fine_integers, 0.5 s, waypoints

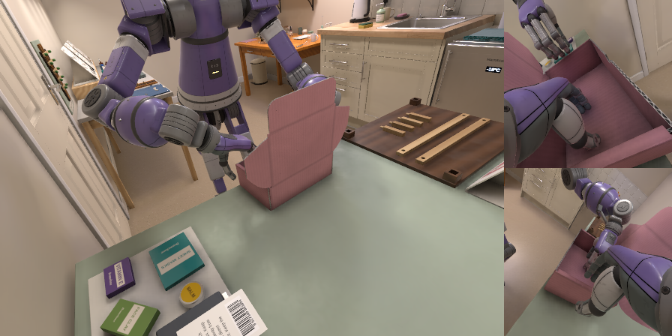R 474 -109 879, -1 12 -99, -8 99 12, 47, tips 15 16 124, 21 78 126, 4 78 125, -13 78 121. L 469 67 797, 0 -1 -100, -22 98 -1, 48, tips 14 -15 124, 21 -78 125, 4 -79 125, -13 -78 121. Base. Camera 1016 -284 1261, -78 29 -56, 43 89 -14
47433,-10919,87896,1304,-31301,-1817,4665,1523,1616,12420,2109,7762,12553,449,7802,12514,-1293,7830,12136,46926,6730,79722,-3418,31193,-92,4836,1447,-1543,12392,2057,-7842,12500,444,-7916,12519,-1252,-7836,12132,0,0,0

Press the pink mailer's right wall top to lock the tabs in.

47080,-12174,86035,1297,-31153,-3176,4689,1529,1623,12421,2111,7837,12550,447,7797,12518,-1296,7812,12133,46694,6890,79142,-3487,31255,-54,2798,1499,-2153,12424,2057,-7442,12500,444,-7616,12519,-1253,-7838,12128,-11,4,1
